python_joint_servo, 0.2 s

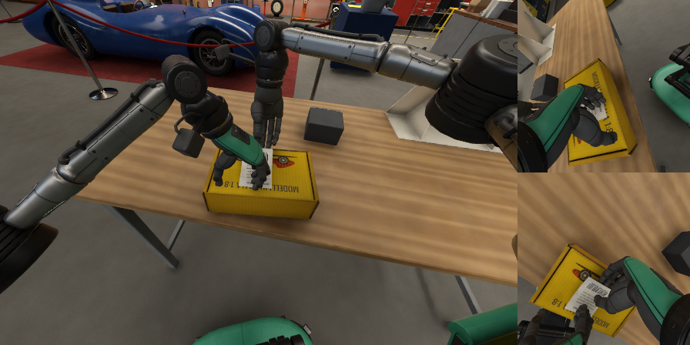R joints 113 29 -99 72 108 -93 60, 538 -98 903, -70 21 -68, 66 -20 -73, 26, tips 15 27 124, 21 67 125, 4 67 125, -13 68 122, -27 70 110. L joints 73 19 -54 104 76 -95 -22, 437 -36 886, 2 20 -98, 8 98 20, 64, tips 15 -8 125, 21 -87 125, 4 -86 125, -12 -86 122, -27 -86 110. Torso joints 166. Base. Head -11 35. Camera 183 -17 1204, 65 -16 -75, -19 -98 5
right.servo_j([1.970, 0.501, -1.729, 1.265, 1.885, -1.631, 1.046])
right.gripper.move(0.026)
right.move_thumb(0.015, 0.027, 0.124)
right.move_index(0.021, 0.067, 0.125)
right.move_middle(0.004, 0.067, 0.125)
right.move_ring(-0.013, 0.068, 0.122)
right.move_little(-0.027, 0.070, 0.110)
left.servo_j([1.282, 0.326, -0.943, 1.814, 1.327, -1.663, -0.382])
left.gripper.move(0.064)
left.move_thumb(0.015, -0.008, 0.125)
left.move_index(0.021, -0.087, 0.125)
left.move_middle(0.004, -0.086, 0.125)
left.move_ring(-0.012, -0.086, 0.122)
left.move_little(-0.027, -0.086, 0.110)
torso.move(0.166)
base.move(0.000, 0.000, 0.000)
head.move(-0.201, 0.620)

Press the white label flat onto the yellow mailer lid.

right.servo_j([1.986, 0.504, -1.715, 1.185, 1.883, -1.678, 0.972])
right.move_thumb(0.015, 0.026, 0.124)
right.move_index(0.021, 0.068, 0.125)
right.move_ring(-0.013, 0.067, 0.122)
left.servo_j([1.286, 0.321, -0.954, 1.803, 1.322, -1.670, -0.382])
left.gripper.move(0.067)
left.move_index(0.021, -0.091, 0.125)
left.move_middle(0.004, -0.088, 0.127)
left.move_little(-0.028, -0.089, 0.109)
